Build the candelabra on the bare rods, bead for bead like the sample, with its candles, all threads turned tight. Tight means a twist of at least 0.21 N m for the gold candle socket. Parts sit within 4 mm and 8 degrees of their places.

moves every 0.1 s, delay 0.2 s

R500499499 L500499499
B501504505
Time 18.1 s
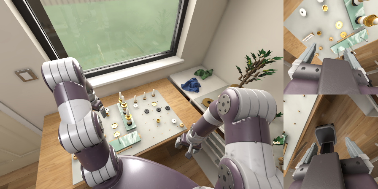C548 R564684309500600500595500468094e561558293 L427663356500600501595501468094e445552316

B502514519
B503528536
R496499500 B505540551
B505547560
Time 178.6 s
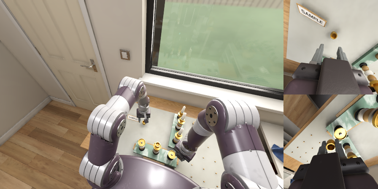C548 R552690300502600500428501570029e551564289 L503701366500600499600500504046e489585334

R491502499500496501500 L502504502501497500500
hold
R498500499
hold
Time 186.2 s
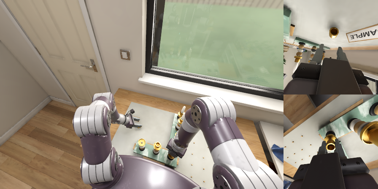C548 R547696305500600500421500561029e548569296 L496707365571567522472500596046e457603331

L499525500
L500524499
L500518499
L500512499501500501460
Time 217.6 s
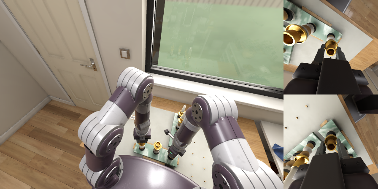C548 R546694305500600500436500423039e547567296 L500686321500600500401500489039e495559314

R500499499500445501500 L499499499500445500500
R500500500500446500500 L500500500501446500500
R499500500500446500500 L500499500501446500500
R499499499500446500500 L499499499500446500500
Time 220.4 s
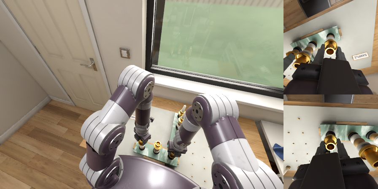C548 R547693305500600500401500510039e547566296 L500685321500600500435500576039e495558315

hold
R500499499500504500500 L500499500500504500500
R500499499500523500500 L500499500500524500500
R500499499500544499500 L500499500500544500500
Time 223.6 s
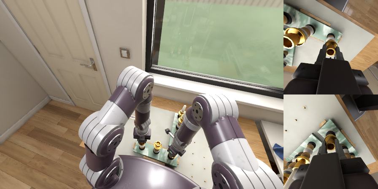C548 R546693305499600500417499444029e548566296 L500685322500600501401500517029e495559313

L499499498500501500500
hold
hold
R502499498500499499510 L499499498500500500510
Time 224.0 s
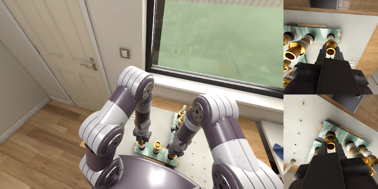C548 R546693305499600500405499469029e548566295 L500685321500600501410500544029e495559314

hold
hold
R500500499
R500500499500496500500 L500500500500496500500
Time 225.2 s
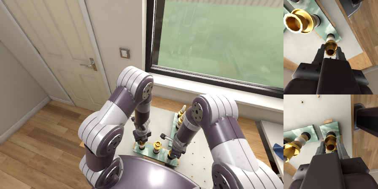C548 R546693305500600500473500404039e547566296 L500685321500600500412500453039e494559314

R499499499500447500500 L500499499500448501500
R499500499500446500500 L500499500500449500500
R500500499500445500500 L500499500501448500500
R500499499500446500500 L499499499501448500500
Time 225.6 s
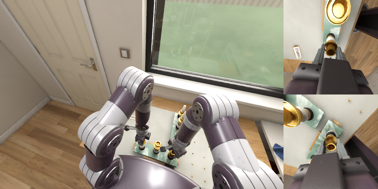C548 R546693305500600500552500415039e547566296 L500685321499600501472500404039e495559314

R500499499500447500500 L499499499500449500500
R499500499500446500500 L500500499500448500500
R500500499500446500500e499500508 L500500499501447500500
R500499499500446500500 L500499499501448500500
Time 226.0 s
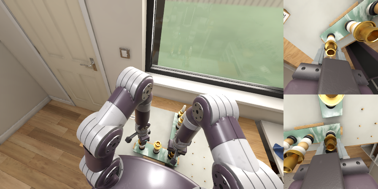C548 R547693305500600500598500481039e548566296 L500685322500600501550501413039e494558313

R499499499500446500500 L499500499500449500500
R499499499500446500500 L499500499500452500500
R500499499500446500500 L500499499501470500500
R500499499500450500500 L500499499501490500500
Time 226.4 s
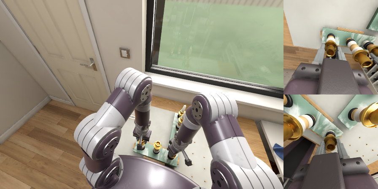C548 R546693305500600500580500560039e548566296 L500685321500600500597501476039e493559312

R500499499500469500500
hold
hold
R499499499501501500478 L500500499500500500478
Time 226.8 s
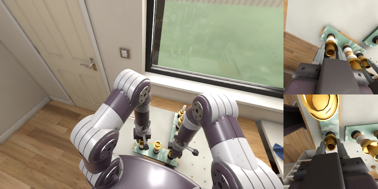C548 R547693305500600500523500597039e548566296 L500685321500600501600500503039e492559311

hold
R500500499 L500499499
hold
R500500500500504500500
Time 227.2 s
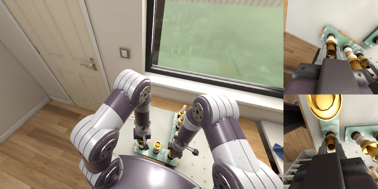C548 R546693305500600500522500597029e548566295 L500685321500600501600500503029e492559311

R500500500500521500500
R500500500500540500500
R500500500500548500500
R501500500500549499500 L500499499500504500500
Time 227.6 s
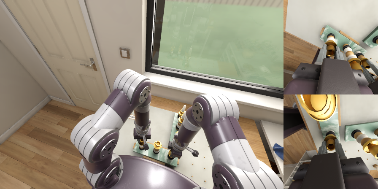C548 R546693305500600500536500593029e548566296 L500685321500600501600500503029e492559311

R500500500500550500500e500500500 L500499499500523500500e500499499
R501500500500551500500 L500499499500543500500
R501500500500550500500 L500499499499552500500
R501500500500550500500 L500499499499554500500
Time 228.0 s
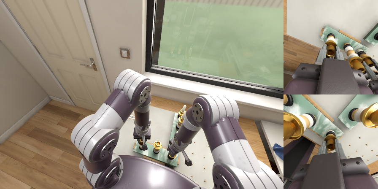C548 R546693305500600500589500545029e548567296 L500685322500600501599500488029e492560311

R501500500500550500500 L500499499499554500500
R501500500500550499500 L499499499500553500500
R501500500500550499500 L499499499500554500500
R501500499500550499500 L499499499500553500500
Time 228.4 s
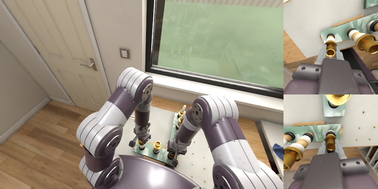C548 R546693305500600500596500471029e548567295 L500686322500600501560500420029e494559314

R501500499500550499500 L499499499500553501500
R501500499500550499500 L499499499500553501500
R501500499500550499500 L500499499500554500500
R500500499500550500500 L500499500499554499500
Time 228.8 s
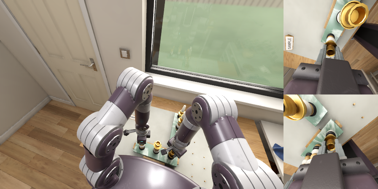C548 R546694305500600500550500413029e547567296 L500686321500600501483501402029e494559314

R500500499500550500500 L500499500499554500500
R500500499500547499500 L500500500500550500500
R500500499500529499500 L500500499500531500500
R500500499500510500500 L500500499500511500500
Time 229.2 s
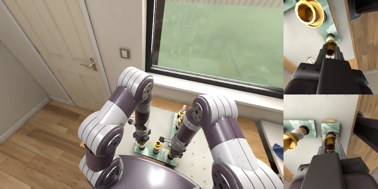C548 R546694305500600500476500403030e548567296 L500685322500600500416500445029e495559314

hold
R500499499500501500500
hold
hold
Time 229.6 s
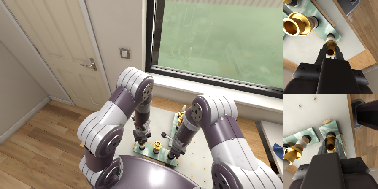C548 R546694305500600500452500412029e547567296 L500685321500600501405500470029e494559314

R500499499500520500500 L500500499500520500500
R500499499500537500500 L500500499500537500500
R500500499500528500500 L500500499500527500500
L500499499500510500500
hold
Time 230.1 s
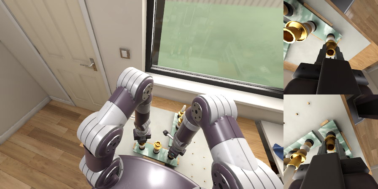C548 R546694305500600500430500429030e547567296 L500686321500600501400500497029e494559313

hold
L500499499500521500500
L500499499499537500500
L500499499499527500500
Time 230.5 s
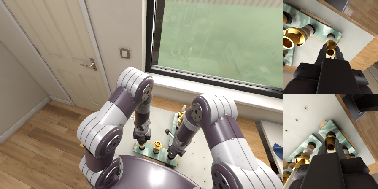C548 R546694305500600500424500435029e547567296 L500686321500600501400500505029e494559313

L500500499500510500500
L500500499
hold
R501500499500500500515 L500500499500500500515
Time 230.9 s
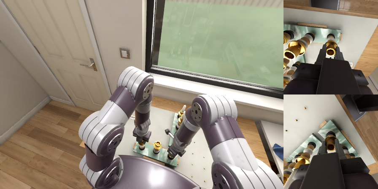C548 R546694305500600500424500435029e547567296 L500686321500600500408500540029e494559314

hold
hold
R500499499
hold
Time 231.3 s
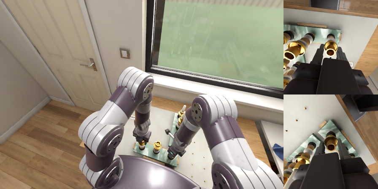C548 R547694305500600500424500435044e548567296 L500686321500600500409500540044e495559314

R499499499
hold
hold
R500499500501500500500
hold
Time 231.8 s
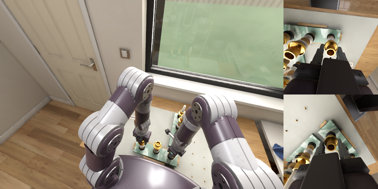C548 R546694305500600500424500435044e547567296 L500686321500600500409500540044e494559314

hold
hold
R499500499
R499495499 L500495499
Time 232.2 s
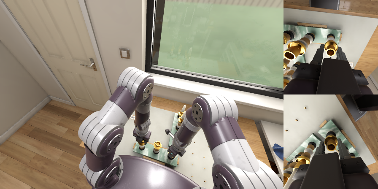C548 R546694305500600500424500435044e547567296 L500686321500600500409500540044e494559314

R501482499500499500500 L500485499500498500500
R510474498500496500500 L499480499500491500500
R529478498500491500500 L499483498501477500500
R539486497500488500500 L499489498501471501500
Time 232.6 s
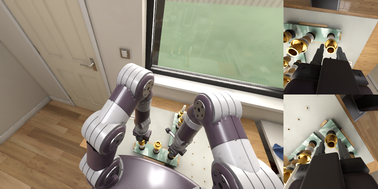C548 R547689305500600501425500434044e548563295 L500682321500600500407500538044e495556314

R529493497500492500500 L500494498500479501500
R518498498500496500500 L499497498500487500500
R512500499499497499500 L498498499500491500500
R510499499500497499500e509501499 L498498499500492500500
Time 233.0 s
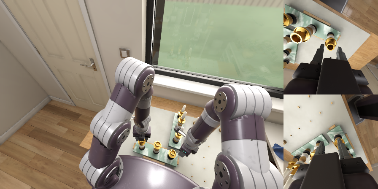C548 R560683305499600501434500425044e558557294 L499677321500600501400500505044e494551313

R511499499500497500500e509501494 L499498499500492500500
R512499498500497500500e509501494 L499498498501492500500
R512499498499497499500e507501494 L499498498501492500500
R512499499499497499500e507501494 L499497498500492500500
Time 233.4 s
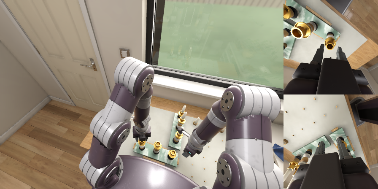C548 R565684304499600501438500422044e563557294 L499677321500600501400500492044e494551313

R516499499499496499500e510502494 L498496499500488500500
R532500499499492499500e522503492 L496495497500476500500e492496492
R547501498500489499500 L495493495500466500500e488496486
R554501497500488499500 L495493494500462500500e492496489
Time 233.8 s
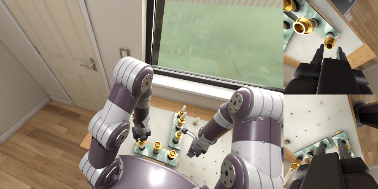C548 R573684304499600500443500418044e568557292 L499676321500600502403500474044e493550312

R554500498500488499500 L494494494499462501516e494496493
R554501499500487499500 L493495493499460500500
R554501499500487499500 L492495492499456500500
R553501498500488499500 L492496492499459500500
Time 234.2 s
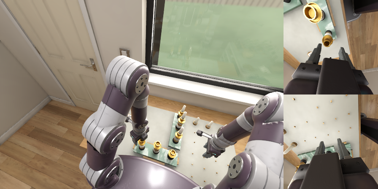C548 R596684304500600500458500409044e582559288 L496673319500600502430501429060e490547309

R553501499500488499497 L493497493500464500500
R554501499500487499500 L495497495500472500500
R554501499500487499500 L497498497500481500500
R554501500500488499500 L498499498500491501500
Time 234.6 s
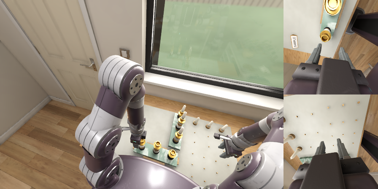C548 R620685303499600500476500403041e596563283 L493671316500600501482501402060e486546306

R554501500500488499500
R553501500500487499500
R553500500500487499500
R553500500501487499500e513513498 Le484506479
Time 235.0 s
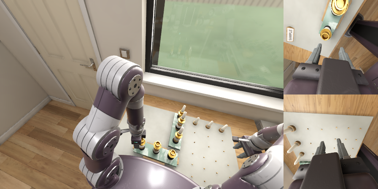C548 R644685303499600500494500400041e607571280 L493671315500600500494500400060e486545305

R549500501501487499500
R539500500500488500500
R528499501500491499500
R513499502
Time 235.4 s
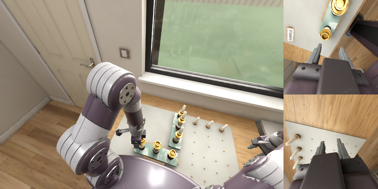C547 R666685303499600500513500401041e617581278 L493670315500600501494501400060e482546300

R502499501
hold
hold
hold
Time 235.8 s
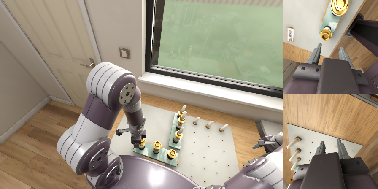C548 R671685303500600500518500402041e620587278 L493670315499600500494500400060e481546299

L499500500
R499499501
L498500500
hold
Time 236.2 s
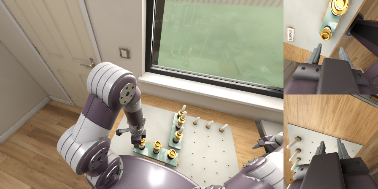C548 R671685303500600500518500402041e620587278 L493671315499600501494501400060e481546300

hold
hold
R499498500 B501498506
B503494521
R499499500 B505489538
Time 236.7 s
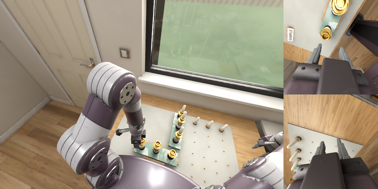C548 R671685303500600500518500402041e620587278 L493671315499600501494501400060e481546300

B507486552
B508483560
B508483562
B508484558
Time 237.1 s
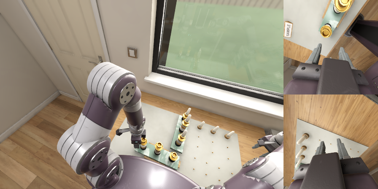C547 R671685304500600500518500402041e620587278 L493671316499600501494501400060e482546300

B507487546
B504492530
B502497513
hold
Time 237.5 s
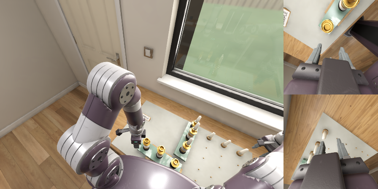C548 R671685304500600500518500402041e619587278 L492671315499600501494500400060e481546300

hold
hold
hold
hold
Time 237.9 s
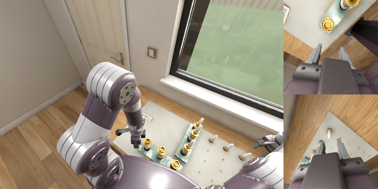C548 R671685304501600500518500402041e620587278 L493671315499600501494501400060e482546300

hold
hold
R497509501500499500500 Le506498508
R497521502
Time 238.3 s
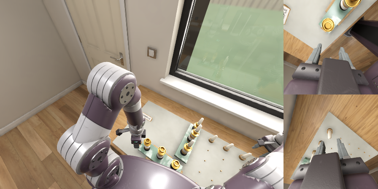C548 R671685304500600500518500402041e620587278 L493671315499600501494500400060e481546300

R497533502501499500500
R497538501501499500500
R499532500
R498526500
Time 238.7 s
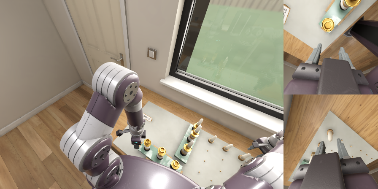C548 R670696304500600500520500402041e622595279 L493673315499600500494500400060e483548302

R498518499
R499511499
R500505500
hold
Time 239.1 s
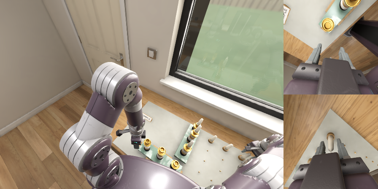C548 R670708305500600500520500402041e623605280 L493673315499600501494501400060e483548302

hold
R499498499500500500460
hold
hold
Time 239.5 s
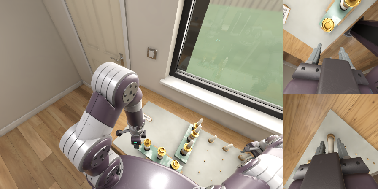C548 R670710305500600500520500402041e623607280 L493673315499600501494501400060e483548302

hold
R498496500
R498485500
R495473499
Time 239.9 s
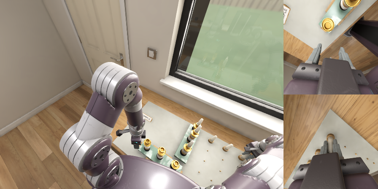C548 R670710305500600500520500402018e623607280 L493673315499600501494501400060e483548302

R478469496500499500500
R460471494
R450475494
R447479493
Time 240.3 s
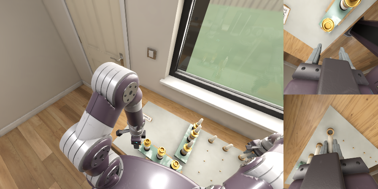C548 R664700304501600501521501402018e621595280 L492673315499600501494500400060e483548302

R447482493499499501500
R447483493
R446484493
R446485493
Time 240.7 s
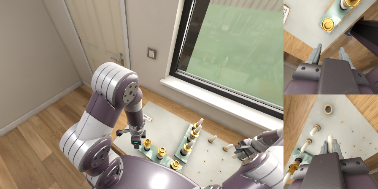C548 R642691301501600500521500402018e612576281 L493673315499600501494500400060e483548302

R446486493500499501500
R446486493
R446487493
R445488492
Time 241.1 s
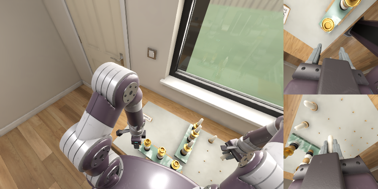C548 R619685299501600500522500402018e601564282 L493673315499600501494500400060e483548302

R445488492
R446489493500499501500
R445490493e463488500 Le500500501
R446491493
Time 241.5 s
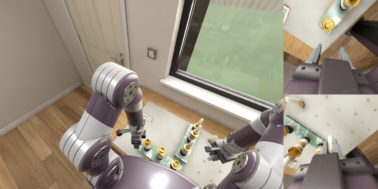C548 R596680296501600501522500403018e587555283 L493673315499600501494500400060e483548302

R446491493
R446491493499499500500
R447492494
R450491496
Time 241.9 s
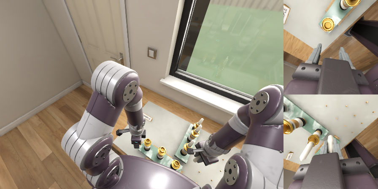C548 R573676293501600501523501403018e572550285 L493672315499600501494501400060e483547302

R459493494
R472495492
R484496499
R491497500
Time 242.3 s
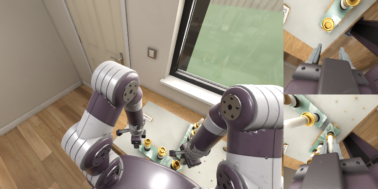C548 R554674291501600500524500403018e554547284 L493672315499600500494500400060e484547302

R496498501500499501500
hold
hold
hold
